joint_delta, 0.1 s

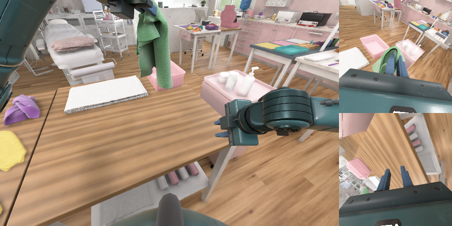R joints 94 61 -90 140 62 -73 -10, 412 -158 930, 55 20 -81, -83 0 -56, 28. L joints 94 29 -51 106 54 -82 -136, 542 51 1225, 83 -41 -38, -43 -90 3, 8. Torso joints 309. Base. Head 0 40. Camera 115 0 1247, 76 0 -64, 0 -100 0

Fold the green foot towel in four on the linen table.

R500501500500499501500500 L500500500500500500500497 B460481557
